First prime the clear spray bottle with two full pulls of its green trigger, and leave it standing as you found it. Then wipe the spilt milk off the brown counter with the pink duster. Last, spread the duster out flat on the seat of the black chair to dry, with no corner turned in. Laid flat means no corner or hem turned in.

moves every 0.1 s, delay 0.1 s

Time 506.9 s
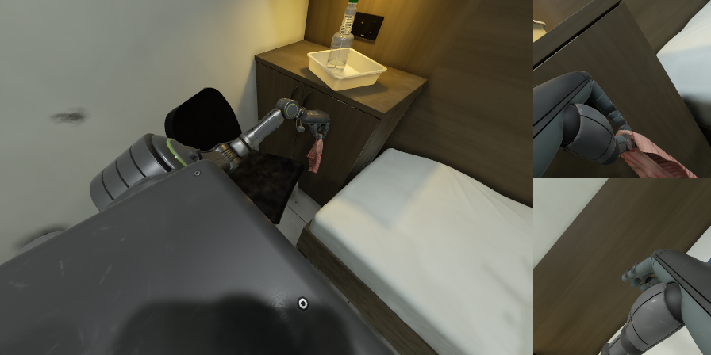C553 R701612232500501600599487500114t518487647i525624648m505625649r485625645l467623622e609619125 L567644418535593508409536478000t518457648i521440648m508446575r488449567l474450560e459625362

L500555500500507502500
L499553500500506502500
L496548498500504502500
L493543497500502503500
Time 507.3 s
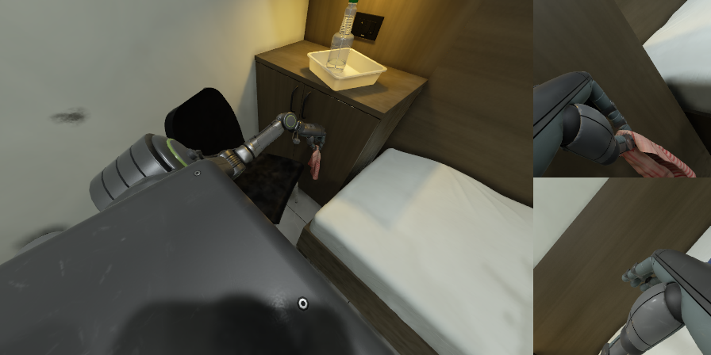C553 R701612232500501600599487500114t518487647i525624648m505625649r485625645l467623622e609619125 L567663418534594505407534486000t518457648i521440648m508446575r488449567l474450560e463629359

L486536495
L480530493499500503500
L472521490499500503500
L467512488499500503500
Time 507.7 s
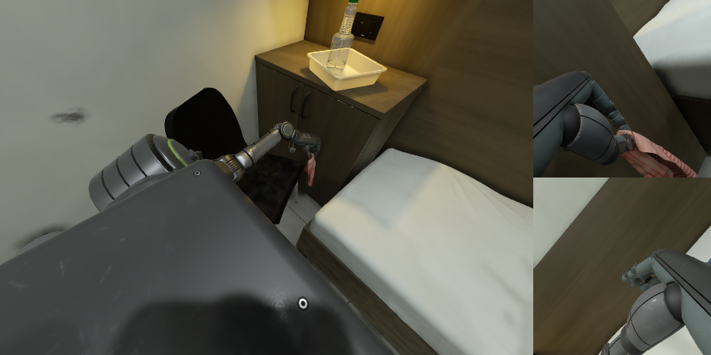C553 R701612232500501600599487500114t518487647i525624648m505625649r485625645l467623622e609619126 L562675417531595504406531486000t518457648i521440648m508446575r488449567l474450560e462632355

L463506487500500503500
L462504486
L463503487500500502500
L464503487
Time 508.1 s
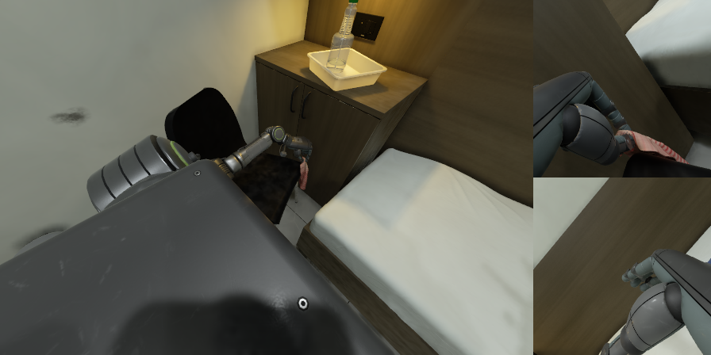C553 R701612232500501600599487500114t518487647i525624648m505625649r485625645l467623622e609619126 L550677413528596504405528486000t518457648i521440648m508446575r488449567l474450560e452634352

L466504488
L468505489
L478508493
L490511497
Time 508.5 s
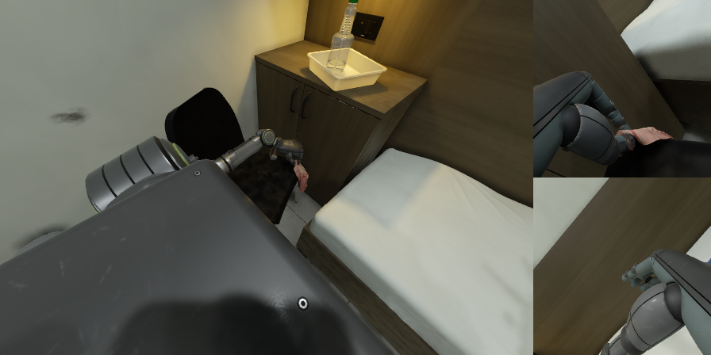C553 R701612232500501600599487500114t518487647i525624648m505625649r485625645l467623622e609619126 L540679409527596504405527486000t518457648i521440648m508446575r488449567l474450560e440635349

L502511500
L509511502
L512509504
L513507504
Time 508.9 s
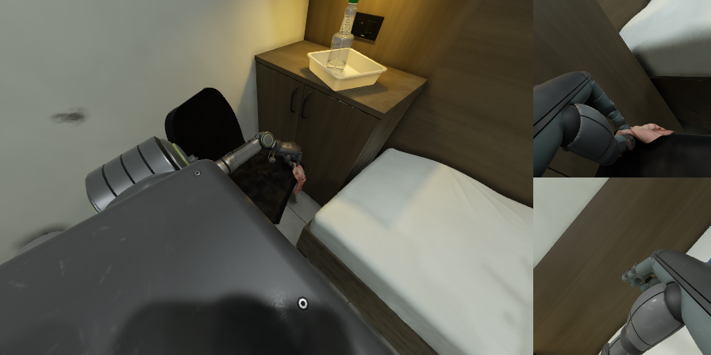C553 R701612232500501600599487500114t518487647i525624648m505625649r485625645l467623622e609619126 L540683409527596504405527486000t518457648i521440648m508446575r488449567l474450560e440636348

L513507504
L512505504
L509503503
hold
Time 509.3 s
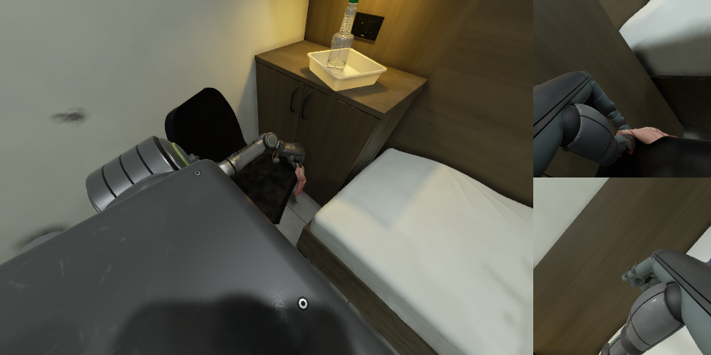C553 R701612232500501600599487500114t518487647i525624648m505625649r485625645l467623622e609619126 L544685410527596504405527486000t518457648i521440648m508446575r488449567l474450560e445636348

L501500500
hold
hold
hold
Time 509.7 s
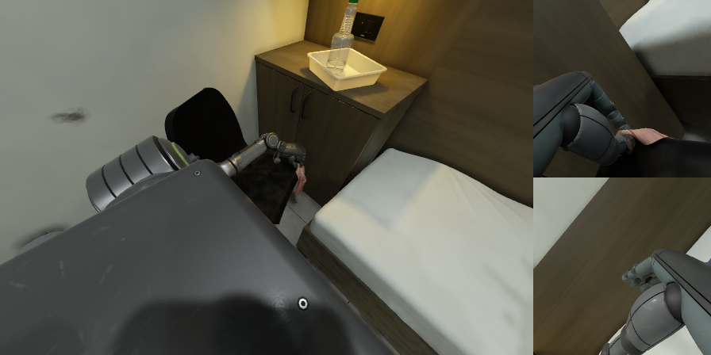C553 R701612232500501600599487500114t518487647i525624648m505625649r485625645l467623622e609619126 L545686411527596504405527486000t518457648i521440648m508446575r488449567l474450560e447637349

hold
hold
hold
hold
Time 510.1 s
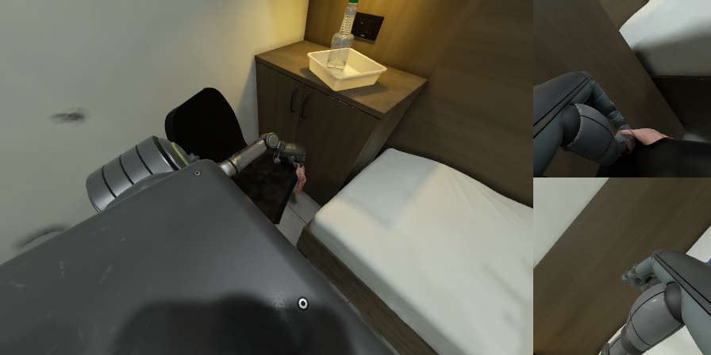C553 R701612232500501600599487500114t518487647i525624648m505625649r485625645l467623622e609619126 L545686410527596504405527486000t518457648i521440648m508446575r488449567l474450560e447637348

hold
hold
hold
hold
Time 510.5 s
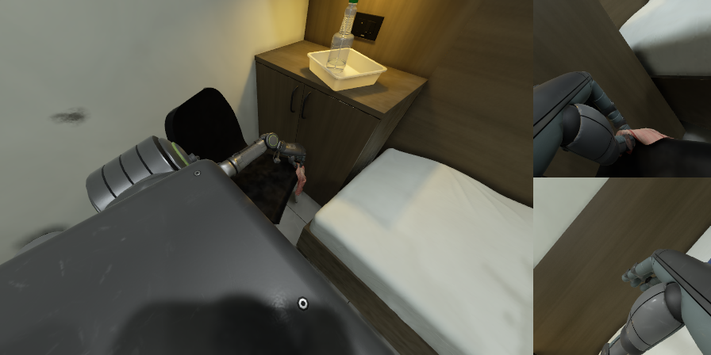C553 R701612232500501600599487500114t518487647i525624648m505625649r485625645l467623622e609619126 L545686410527596504405527486000t518457648i521440648m508446575r488449567l474450560e447637348

hold
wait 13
L500500500
L500502500
L501504500
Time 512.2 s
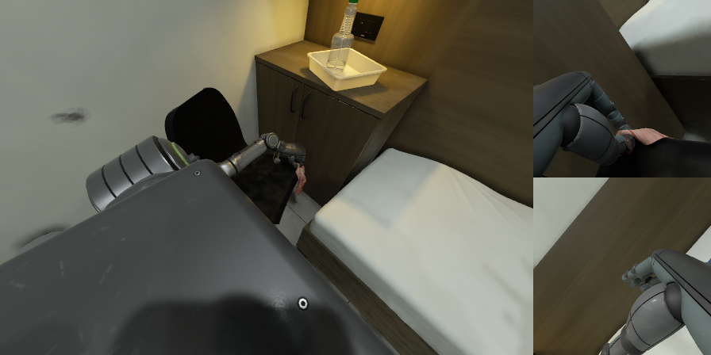C553 R701612232500501600599487500114t518487647i525624648m505625649r485625645l467623622e609619126 L545686411527596504405527486000t518457648i521440648m508446575r488449567l474450560e447637348

L501504500
L500504500
hold
hold
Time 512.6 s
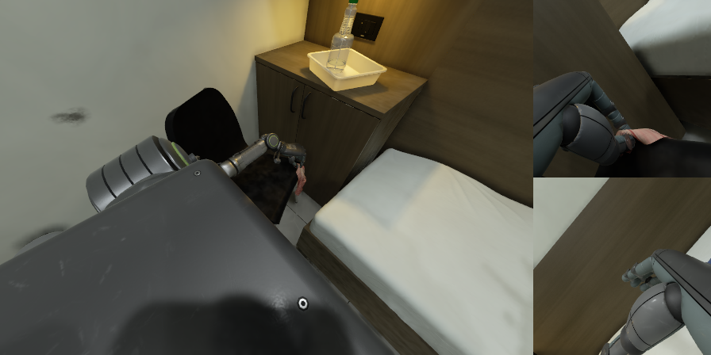C552 R701612232500501600599487500114t518487647i525624648m505625649r485625645l467623622e609619126 L546686411527596504405527486000t518457648i521440648m508446575r488449567l474450560e448637349

L499503500
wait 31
L499500500
hold
hold
hold
L499499500
hold
hold
hold
L500501500
L500503499500500499500t503474489i504522489m500501502r500501501l501501502
L501503499500500498500t501492496i500502497m500501507r501503504l501502504
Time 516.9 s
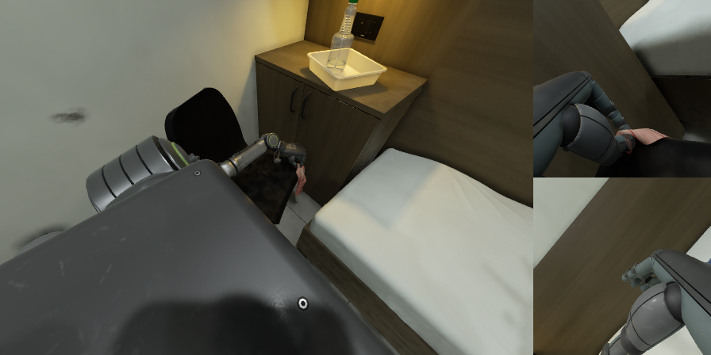C553 R701612232500501600599487500114t518487647i525624648m505625649r485625645l467623622e609619126 L545686411527596504405527486000t518457648i521440648m508446575r488449567l474450560e447637349

L501503500500500498500t500507500i498483501m499501512r501504508l501503508
L501503500500500498500t500511501i498482501r500502509l500501505
L501501501500500498500t500514502i498482501m500500506l500501503
L500502500500500498500t499515502i499493500m500500502r500499504l500500502
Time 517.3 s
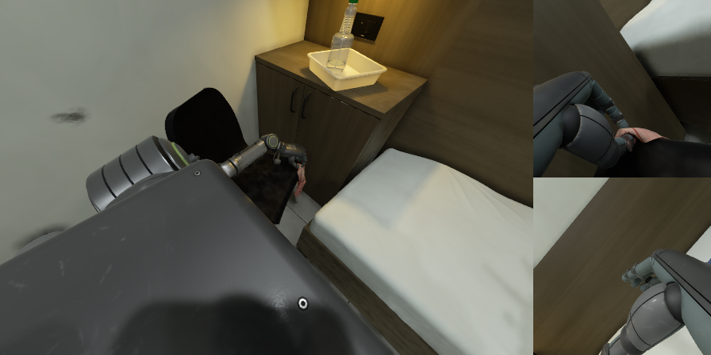C553 R701612232500501600599487500114t518487647i525624648m505625649r485625645l467623622e609619126 L546686411529596504405529486003t519458646i519427649m507448586r489453575l474453567e448637348

L500502500500500498500t499514502i499499500
L500502500501500498500t499514502r500500501l501500502
L499503500501500498500t499513502i500501500l501500502
Lt499513502
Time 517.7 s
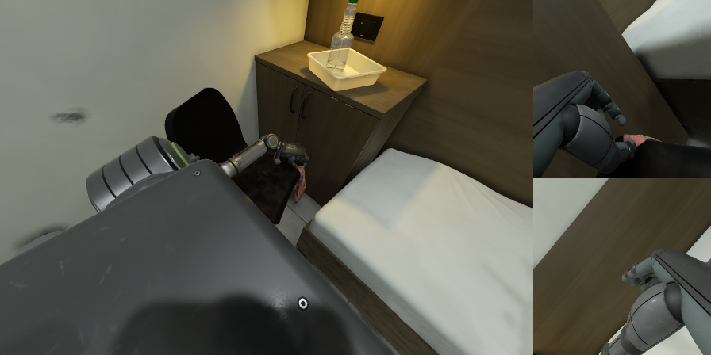C552 R701612232500501600599487500114t518487647i525624648m505625649r485625645l467623622e609619126 L547686411531595504406531486013t519464647i518421649m507448588r488452579l474453570e448637348

hold
Lt498513502
hold
Lt498513503
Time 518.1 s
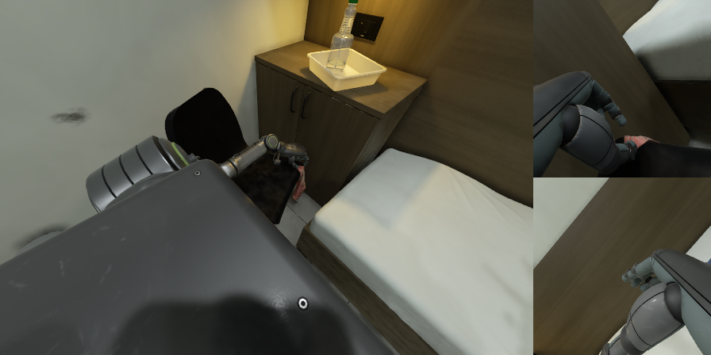C552 R701612232500501600599487500114t518487647i525624648m505625649r485625645l467623622e609619126 L547686411532595505406532487014t519466647i518421649m507448588r488452579l475453571e448637348

hold
Lt498513503
Lt498514502
hold
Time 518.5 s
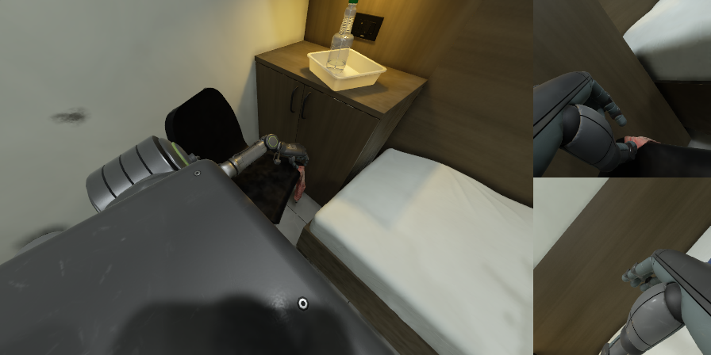C552 R703609231499501600599487501114t518487647i525624648m505625649r485625645l467623622e612616124 L549682409532595505406533486014t518466648i518421649m507448588r488452579l475453571e449634345

hold
Lt497514502
Lt497515502
hold
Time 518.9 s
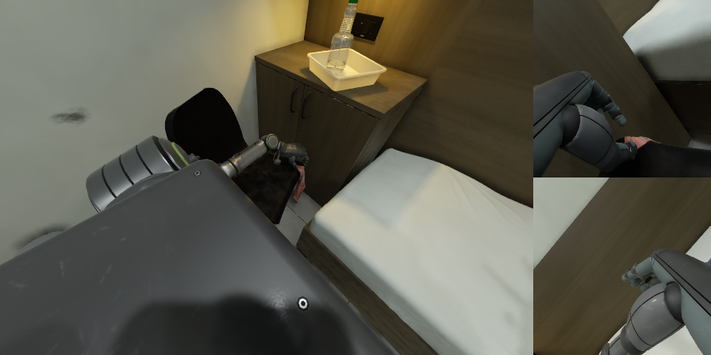C552 R703610231499501600599487501114t518487647i525624648m505625649r485625645l467623622e612616124 L549682409532595505406532486014t518466648i518421649m507448588r488452579l475453571e449634345

hold
hold
Lt497515501
hold
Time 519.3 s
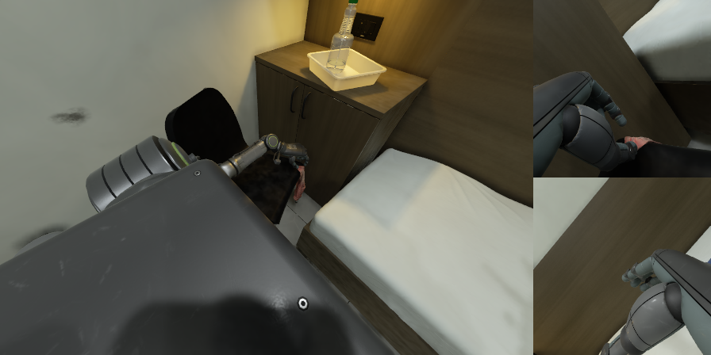C552 R703610231499501600599487501114t518487647i525624648m505625649r485625645l467623622e612616124 L549682409532595505406533486015t518466648i518421649m507448588r488452579l475453571e449634346

Lt497516501
hold
R499499500
hold
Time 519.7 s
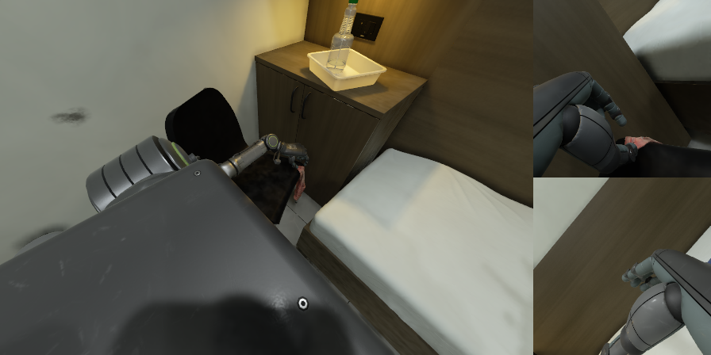C552 R703609231499501600599487501114t518487647i525624648m505625649r485625645l467623622e612616124 L549682409532595505406532486017t518469648i518421649m507448588r488452579l475453571e449634346

Lt497513501
hold
Lt497512502
hold
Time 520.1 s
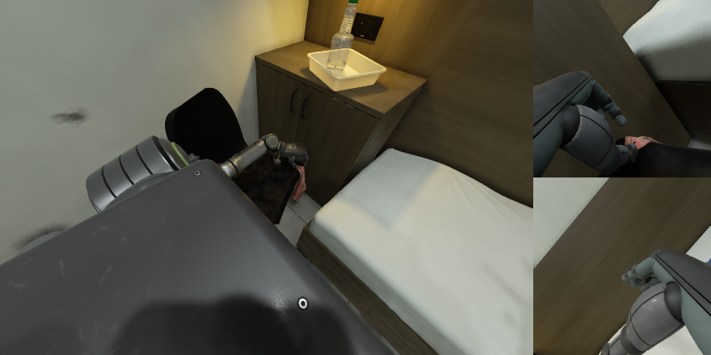C552 R703610231499501600599487501114t518487647i525624648m505625649r485625645l467623622e612616124 L549682409532595505406532486017t518469648i518421649m507448588r488452579l475453571e449634346

Lt497511502
hold
hold
Lt497511501
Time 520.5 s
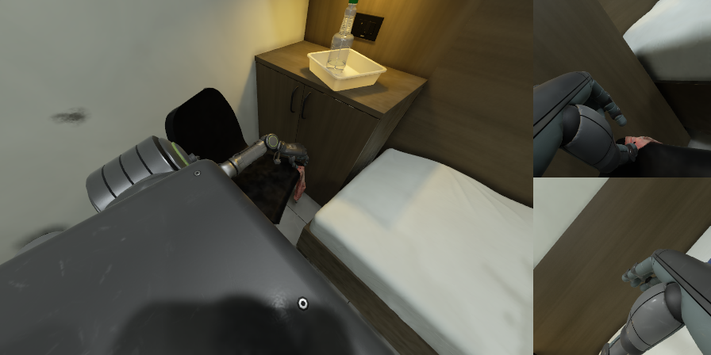C552 R703610231499501600599487501114t518487647i525624648m505625649r485625645l467623622e612616124 L549682409532595505406532486017t518469648i518421649m507448588r488452579l475453571e449634346

hold
Lt497510501
hold
hold
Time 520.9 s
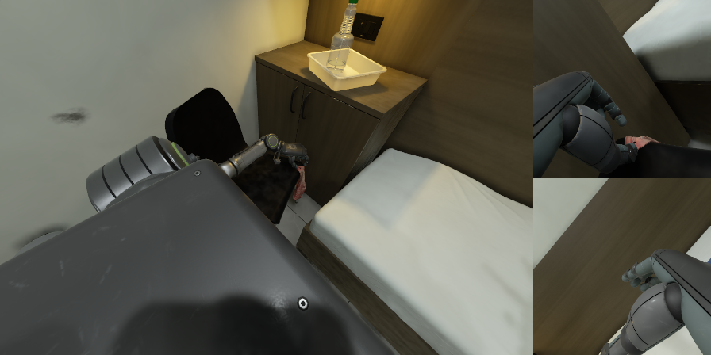C552 R703610231499501600599487501114t518487647i525624648m505625649r485625645l467623622e612616124 L549682409532595505406532486017t518469648i518421649m507448588r488452579l475453571e449634346

hold
hold
Lt498509501
hold
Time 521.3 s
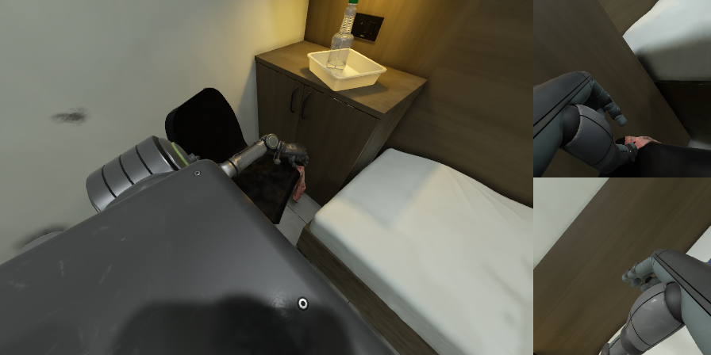C552 R703610231499501600599487501114t518487647i525624648m505625649r485625645l467623622e612616124 L549682409532595505406532486017t518468648i518421649m507448588r488452579l475453571e449634346

hold
Lt497509502
hold
hold
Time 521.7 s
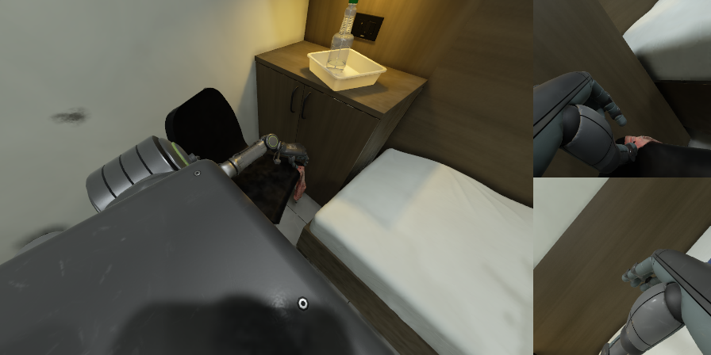C552 R703610231499501600599487501114t518487647i525624648m505625649r485625645l467623622e612616124 L549682409532595505406532486016t518468648i518421649m507448588r488452579l475453571e449634346

hold
hold
hold
Lt498509501
